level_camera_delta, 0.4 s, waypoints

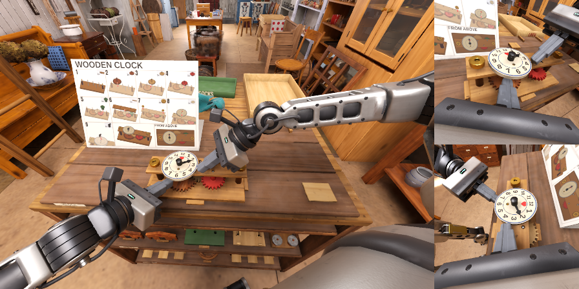R -39 355 271, -71 69 -12, -18 -2 98, 0. L -132 383 239, 47 44 77, 85 0 -52, 0. Base. Head -23 45. Camera 467, 0 70 71, 100 0 0

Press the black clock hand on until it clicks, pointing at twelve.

R503519499498500495500 L498501502500500500500 B500500500 E501500
